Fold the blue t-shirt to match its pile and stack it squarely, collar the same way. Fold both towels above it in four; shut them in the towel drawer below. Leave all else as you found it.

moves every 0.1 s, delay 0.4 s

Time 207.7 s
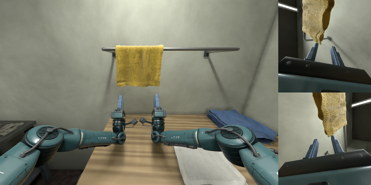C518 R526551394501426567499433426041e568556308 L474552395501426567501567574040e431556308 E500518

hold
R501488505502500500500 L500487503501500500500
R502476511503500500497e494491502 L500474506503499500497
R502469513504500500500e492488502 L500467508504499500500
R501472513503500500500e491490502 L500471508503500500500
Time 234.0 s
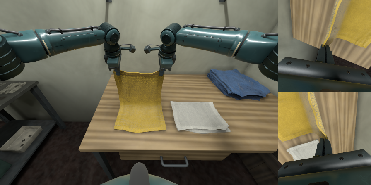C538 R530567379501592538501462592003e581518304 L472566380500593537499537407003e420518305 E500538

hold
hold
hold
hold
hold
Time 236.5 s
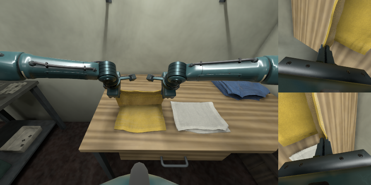C538 R531587361499582557500443582003e597523298 L472586361500582557500557418003e406521300 E500538

R500521481505500500500e502512501 L500520481506500500500
R500520481505500500500 L500520481505500501500
R501521481505500500500 L500520482505500501500
R500521482504500500500 L500520483505500500500
R500520482504500500500 L500521483504500500500e505515504
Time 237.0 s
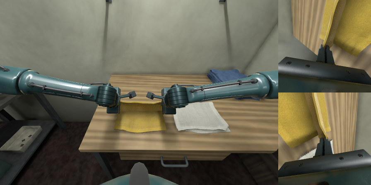C538 R531598351500576565500435576003e599529298 L472597351501576565500565424003e404527300 E500538

R500520481504500500500 L500521484504500500500e505514504
R501521481504500500500 L500520484504500500500
R500520482504500500500 L500519484504500500500
R500515485 L500515486
R500511487 L499512489
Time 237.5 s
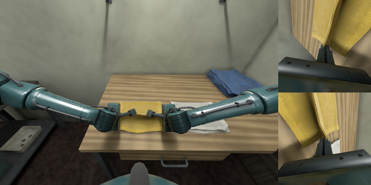C538 R531609341500571571500429571003e599538298 L472608342500570571500571430003e405536302 E500538

R500509489e495506502 L499510491
R500508490500500500510 L500509492500500500510
R500505495500500500506 L500504496500500500506
R500501500499501500509 L500500500499500500512
R500498503 L500497502
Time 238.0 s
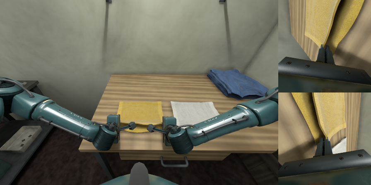C538 R531617332500568574500426568003e598546299 L472616335501567574500574433003e407543303 E500538

R500497503498500500514 L500497503498500500516
R500497502 L500497503
R500497502498500500500 L500497503499500500500
R500498502 L500498502499500500500
hold
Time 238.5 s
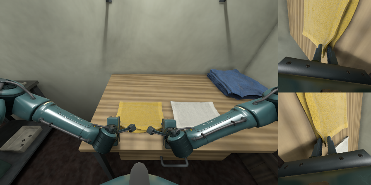C538 R531618331500568573501427568021e597547300 L472617333501568573500573432021e407544303 E500538

hold
hold
R500499495496500500503 L500500494495500500503
R500498490491500500505 L500499489490500500505
R500498487489500499500 L501498488488500500500
R500497488489500499503 L501496489489500500503
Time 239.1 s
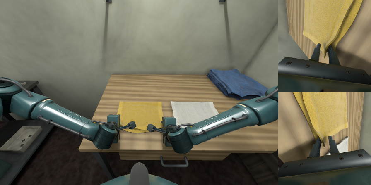C538 R531617332500570571501429570025e598545299 L472616335500570572500572430025e406542303 E500538

R500488493490500500500 L500488492491500501500e497483498
R501479498492500500503e505478496 L500479497492500501504e495478497
R501474500494500500500 L500474499493500500500e495476495
R500473500494500500503 L500473499494500500503
R500474500493500500500 L500474498494500500500
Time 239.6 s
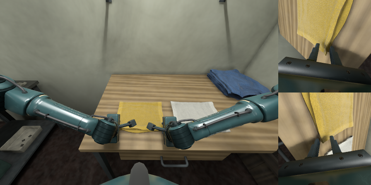C538 R531616327500579561500439579033e599542299 L472615330500580561500561420033e405539302 E500538

R500475500494500499500 L500475499494500500500
R500484500496500499500 L500484499496500500500
hold
hold
hold
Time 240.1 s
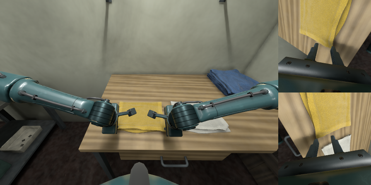C538 R531603327500587550501450587039e602531296 L472602328500586550499550414040e402528300 E500538

R486498494499507502500 L495498502498507501500
R472495488497515503500 L491496504496514503500
R465494485495518504500e459495523 L487494504495518504500
R466494485495518504500e459497520 L488494504495518504500
R466494485495518504500e459499517 L489494504495518504500
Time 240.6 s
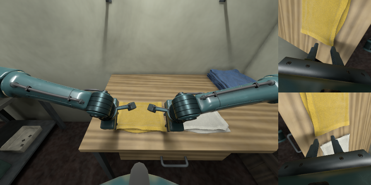C538 R531599327501588547500453588039e602528295 L472598328500588547499547412040e401525299 E500538

R465495485495518504500 L489495504495518504500
R465495485495518504500 L488496503495518504500
R466494485495518504500 L488495503495518504500
R466494485495517504500 L488495503495518504500
R465494485496517504500 L488494504495518504500e492497492
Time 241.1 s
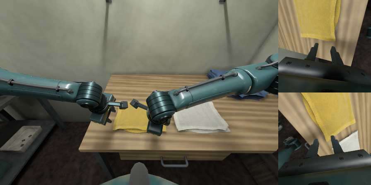C538 R515596320507592539530461587039e582527306 L467595330507592539470539413040e393523292 E500538

R465494485496518504500 L488494503495518504500e495496494
R465494485495518504500 L488495503495518504500e496497495
R465494485495518504500 L488495503494518504500
R465494485495518504500 L488495503494518503500
R464494485495517504500 L487494503495518503500
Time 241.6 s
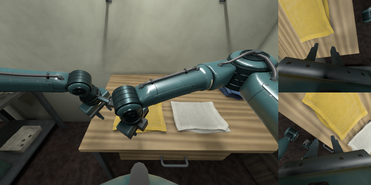C538 R496593312512595527559471575039e562529310 L461593332511596527441529424040e388522287 E500538

R464495485495517504500 L487495503495518504500
R464494485496518504500 L488494504495518504500
R465494485496518504500e469500492 L488494504495519504500
R464494484495517504500e471500491 L487494503495518504500
R466494486496516504500 L488495503496517503500
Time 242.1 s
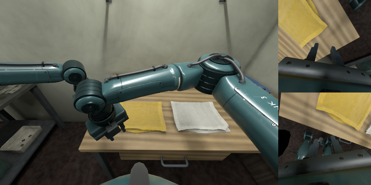C538 R477590304512598514582482554039e544531310 L454590334512598514418518445040e386522285 E500538

R479496491498511503500 L493497502497511502500
hold
R500500500
L500500500
B501501499
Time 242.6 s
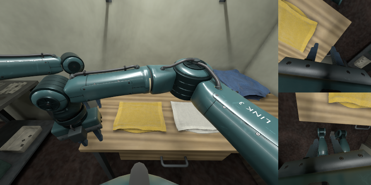C538 R459587296508600503596491526039e528532306 L448587335508600503404508474040e387522286 E500538

B509503490
B523506475
R500501502499500500500 B538508458
B549510447
B553511442
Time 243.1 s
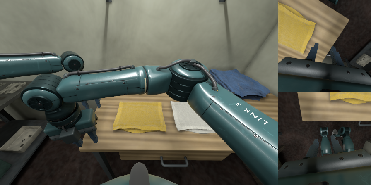C538 R457587295507600502597492522039e526532305 L447586336507600501403507477040e387522286 E500538

L500500500 B549511446
B539509457
B524505474
hold
hold
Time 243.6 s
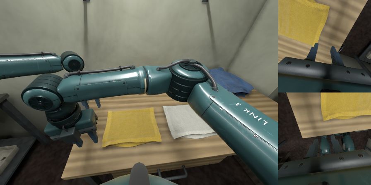C538 R457587295507600502597493523039e527532305 L447586336507600501403507477040e387522286 E500538

hold
hold
hold
hold
hold
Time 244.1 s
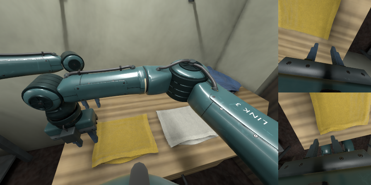C538 R457587295507600501597493523039e526532305 L447586336507600501403507477040e387522286 E500538

R500501500 L500501500
R500506500e500506500 L500506500e500506500
R500514500e500514500 L500514500e500514500
R500522500e500521500 L500522500e500521500
R500526500e500525500 L500527500e500524501
R500525500e500524500 L500526500e500523501
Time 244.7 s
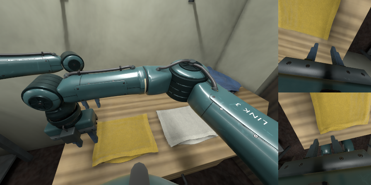C538 R457587295507600502597493523039e526532305 L447586336507600501403507477040e387522286 E500538

R500522500e500521500 L500521500e500521500
R500521500e500520500 L500520500e500521500
R500520500e500520500 L500520500e500521500
R500520500e500521500 L500521500e500521500
R500520500e500521500 L500520500e500521500
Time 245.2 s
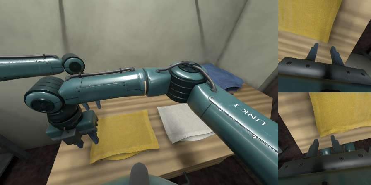C538 R457588295507600502597493523039e526533305 L447588336507600501403507477040e387523286 E500538

R500516500e500519500 L500516500e500519499
R500509500e500512500 L500509500e500513499
hold
hold
hold
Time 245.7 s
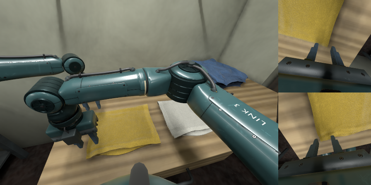C538 R457588295507600502597493523039e526533305 L447588336507600501403507477040e387523286 E500538

hold
R500502500 L500502500
R498507499 L501506499
R497512499 L501511499
R496515499 L501514499
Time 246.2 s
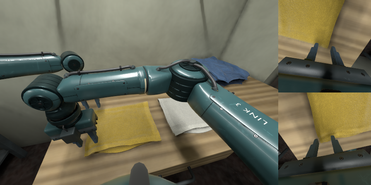C538 R457587295507600502597493523039e527532305 L447586336507600501403507477040e387522286 E500538

R496515499 L501514499
R496515499 L501513498
R496513498 L501513498501500500500
R498508499 L501509499
hold
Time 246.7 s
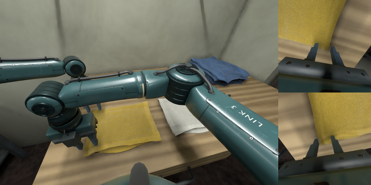C538 R456592295507600502597493523039e525534305 L447591335507600501403507477040e387524287 E500538

R500501501500500501500
R500500500
hold
R500500500
R500502500 L500501500
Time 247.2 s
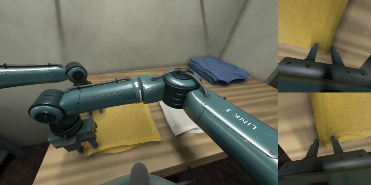C538 R454596294507600502597493523039e524537304 L448595335507600502403507477040e387526287 E500538

R500503500 L500503500
R500503500 L500504500
R500503500 L500504500
R500503500 L500504500
R500504500 L500504500
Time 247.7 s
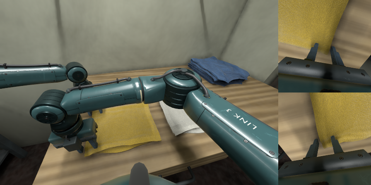C538 R454597294507600502597493523039e524538305 L448595335507600502403507477040e387526287 E500538

L500504500
hold
hold
R500503500
hold
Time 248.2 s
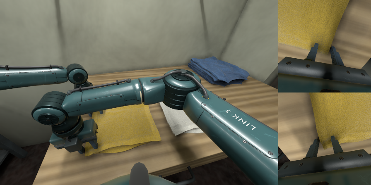C538 R454598295507600502597493523039e524538305 L448597335507600502403507477039e387526287 E500538

hold
L500504500
hold
hold
R500503500
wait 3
L500503500
R500503500499500500496 L500503500499500501496
R501503500 L501503500
R502503500500500500495 L502504500500500500492
R502503500 L502504500500500500500
R502503500500500501494 L502503500500500500487
R503503501 L501503500499500501500
R502503501499500501496 L501504500499500501494
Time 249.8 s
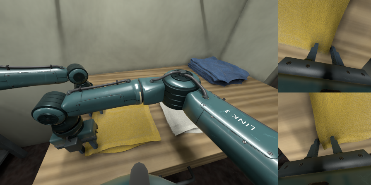C538 R455598295507600502597493523036e524538305 L448597335507600502403507477039e387527288 E500538

R502503501499500500500 L502504500
R502503500499500500494 L502504501499500501494
R503504500 L502504501
R503504501500500500494 L502504501500500500494
R503503501 L503504501
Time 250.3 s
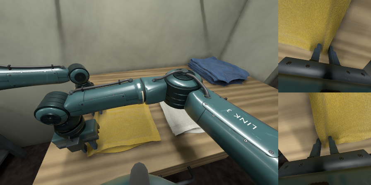C538 R456598295507600502597493523024e526538305 L449597335507600502403508477023e388527288 E500538

R503503501500500500494 L502504501500500500494
L503504501
R503504500499500500493 L502503501500500500493
R503504500499500500493 L502503501500500500493
R503503500499500500495 L502504501499500500494
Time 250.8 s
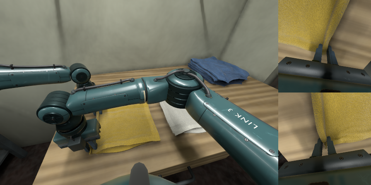C538 R457598295507600502597493523015e526538306 L450597336507600502403507477015e389526289 E500538

R502503500500500499495 L501503501499500500494
R501504500500500499495 L501503501500500501494
hold
R501503500
hold
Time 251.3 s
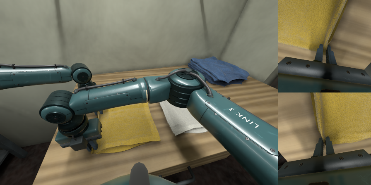C538 R458597296506600502597493523010e528538306 L451597336507600502403507477011e389526290 E500538

hold
R505496501499500502500 L504496501500500501500
R510489502499500503500 L509489503499500502500
R514484503498500504500 L513483504499500503500
R515482502498500504500 L514480504499500504500
R516480503499500504500 L515479504499500504500
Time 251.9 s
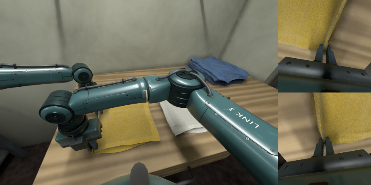C538 R458597296507600502597493523009e528538306 L452597336507600502403507477011e390526290 E500538

R517480504499500505500 L517479504499500505500
R518480504498500505490 L518479504499500505500
R519480504498500506500 L519480505499500505500
R521481504498500506500 L520481505499500505500e527485510
R522482504498499506500 L521482505499500506500
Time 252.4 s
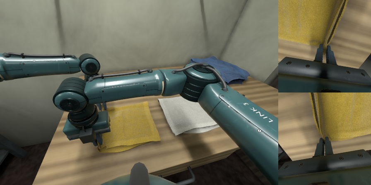C538 R465589297500600500597500523005e538535309 L458588337501600500403501477011e396522294 E500538

R523485504498499506500 L522484506499500506500
R523487505498500507500 L523487506499500506500
R523491505498500507500 L523490506499500506500
R522494504498500507500e535505496 L522493505499501506500
R514497503e523503497 L514497503
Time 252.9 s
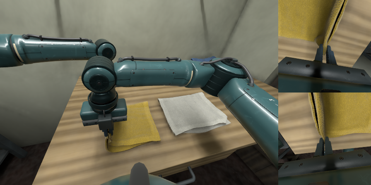C538 R475578299489599497597511523004e554533311 L468577339491600498403491477011e410515300 E500538

Re509501499 L505499502500500501500
hold
hold
hold
R500500499
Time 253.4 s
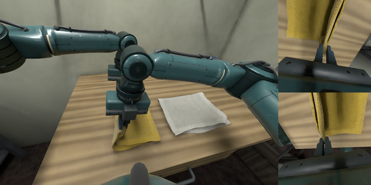C538 R486574301478597495595522523004e571536310 L479573341482598496404481478011e425513305 E500538

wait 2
R510500502498500504500 L509500503499500503500
R519500505497500507500 L519500505499500506500
R525503507497500508500 L525503506499501508500
R523507506498500507500 L523506505499501507500
R522511505498500507500 L521511505499500506500
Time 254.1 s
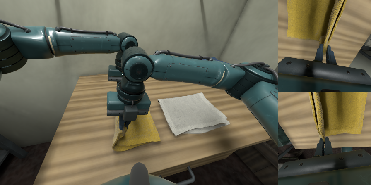C538 R486575302479598495595522523004e571536310 L479574342482598496404481477011e425513305 E500538

R522513505498500507500 L521514505499500506500
R522515505498500506500 L521515505499500505500
R520517504499500506500 L520516504499500505500
R518517504499500506500 L518517504499500505500
R518517504498500506500 L517518504499500505500
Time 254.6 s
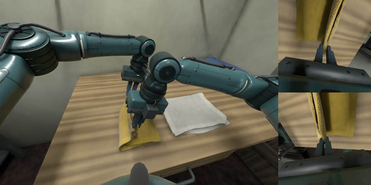C538 R497577304467594492591534521004e588544305 L490576344471595493407470478011e443516308 E500538

R516517504498500505500 L515518504499500504500
R514517503499500504500 L514518503499501504500
R513517502499500504500 L512516502499501503500
R511515502499500504500 L511515502500500503500
R507509502 L507509502
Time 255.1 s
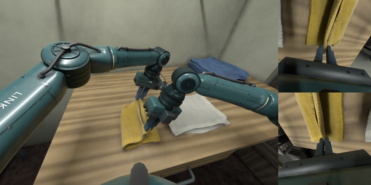C538 R508586307456589489587545520004e603552295 L500585347462592491410461479011e460525308 E500538

R502503501
hold
hold
R498499499500500500510 L499500500500500500508
R497498499500500500515 L497499500500500500510
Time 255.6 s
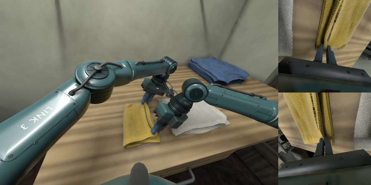C538 R514594308451586488584551519004e610557287 L506592348457590490413456479011e473534305 E500538

R496498499 L497499500500500500505
R496498499500500500510 L497499499500500500507
R496497499 L497498499
R497497499 Le498494499
R502496501501500497500e499493504 L503497500500500497500
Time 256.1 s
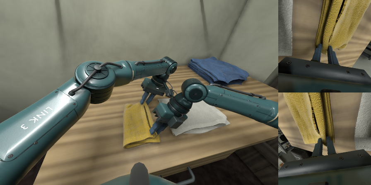C538 R514594308451586488584550520019e609557288 L505592348457590490413456479021e472534305 E500538

R508495502502500494500 L509496501501500494500
R510494503502500492500 L510494503501500493500
R511495502502500492500 L511495503501500493500
R510492503502500492500 L510491503502500493500
R509487502502500492500 L509487502502500493500
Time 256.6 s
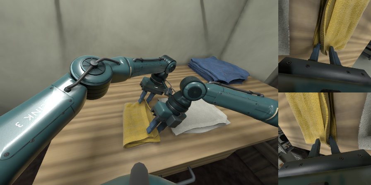C538 R512591308453587488585549520029e608555290 L505590348458590490412457479028e470530305 E500538

R509485502502500492500 L509484502502500493500
R509486502502500493500 L508486502501500494500
R505491501501500495500 L505491501501500496500
hold
R500500500
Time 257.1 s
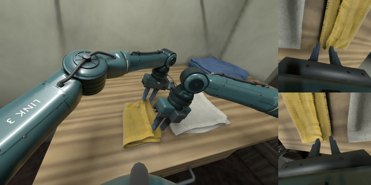C538 R518587309465593492591536521029e607549292 L510586349470595493407469478028e468527306 E500538

hold
L500500500
hold
R504500503500501498503 L505500502500501498504
R510500508501503494500 L513501506501503495500
R515499511502504491504 L519501508501504493507
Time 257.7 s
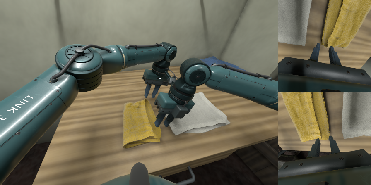C538 R520583309472596493593529522029e606546294 L512582349476597494406475478028e466525306 E500538

R516498512502504490500 L521501509501504492500
R517498512502504490504 L521500509502504492504
R517499513502505490500 L521501509502504492500
R513499510502504493500 L516501507501503494500
L508500503501502497500
R502500501500500499500
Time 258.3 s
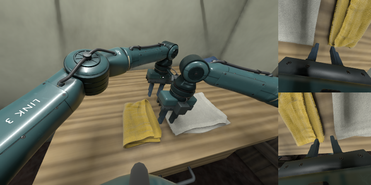C538 R525583313483598496597518518036e605543294 L519582352485599496403484482036e471528305 E500538

R500500500
hold
B500499500
R500500500 B500496501
B500492502
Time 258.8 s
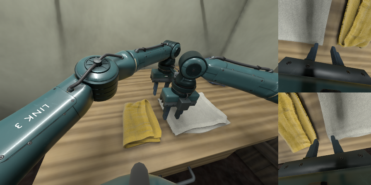C538 R531582317492600499599508513040e604541295 L525582355493600499401493487040e476530303 E500538

B501488502
B502484502
B502480503
B502476504
B502473505
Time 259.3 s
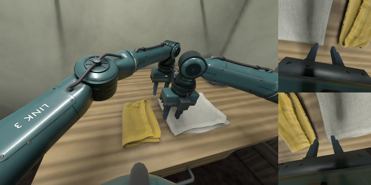C538 R531582317493600499599507513040e604541295 L525582355493600499401493487040e476530303 E500538

B503470506
B503467506
B504465506
B504463506
B504462506
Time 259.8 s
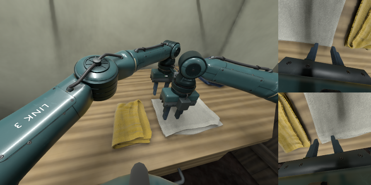C538 R531582317493600499599507513040e604541295 L525582355493600499401493487040e476530303 E500538

B503461507
B503461507
B504461507
B504461507
B504462507
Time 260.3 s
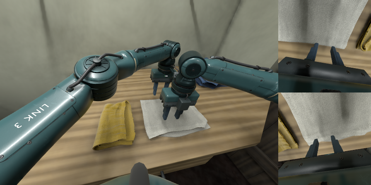C538 R531582317493600499599507513040e604541295 L525582355493600499401493487040e476530303 E500538

L500500500 B504463506
B503465506
B503468506
B503470505
B503473504
